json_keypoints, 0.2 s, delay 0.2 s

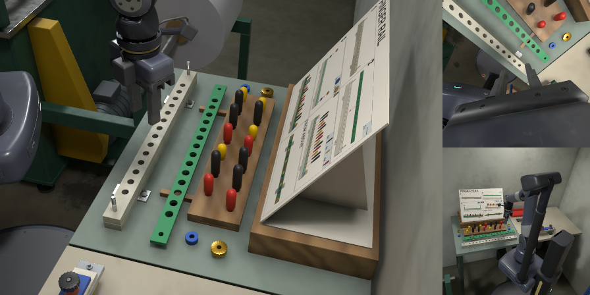R 394 -108 201, 0 0 -100, 58 -81 0, 39. Base. Camera 389 -804 745, 15 72 -67, 99 -16 4
{"arm": {"points": [393.6, -107.6, 321.1, 376.3, -84.0, 201.0, 410.7, -132.2, 201.2]}, "base": [0.0, 0.0, 0.000]}

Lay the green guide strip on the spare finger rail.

{"arm": {"points": [443.8, -64.3, 265.1, 421.4, -46.3, 144.9, 468.1, -82.6, 145.4]}, "base": [-0.2, 0.0, 0.000]}
